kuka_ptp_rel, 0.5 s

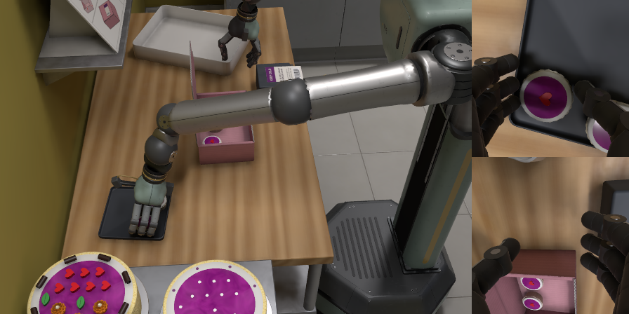R joints 114 49 -120 118 -68 -1 -24, 513 -257 951, 18 0 -98, -98 0 -18, 59, tips 0 -39 145, 23 37 146, 0 37 147, -23 38 146. L joints 90 11 -128 36 -54 12 -144, 786 281 853, 31 15 -94, 3 -99 -15, 53, tips 0 33 145, 23 -37 147, 0 -38 147, -23 -38 147. Torso joints 736. Base. Camera 569 1154 1992, -2 -69 -73, -100 5 -2

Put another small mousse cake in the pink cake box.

R: GRIP(59.8)
L: PTP_REL {A1 -0.49, A2 -0.37, A3 -0.26, A4 -0.93, A5 0.29, A6 0.36, A7 -0.16}
L: GRIP(58.5)
L: SET_thumb({thumb_x 0.0, thumb_y 3.9, thumb_z -0.1})
